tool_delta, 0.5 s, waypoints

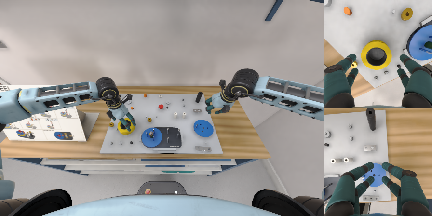R 257 429 334, 2 96 29, 100 0 -7, 16, tips 19 -16 131, 19 16 131, -19 17 131, -19 -16 131. L -199 486 296, 0 100 0, 82 0 -57, 93, tips 19 55 131, 19 -55 131, -19 -55 131, -19 55 131. Base. Head 0 52. Camera 574, 0 78 62, 100 0 0

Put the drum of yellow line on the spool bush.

R500500500500500500501t500500500i500501501m500500500r500500500 L502495551500500501501t500500500i500499500m500500500r500500500 B500500500
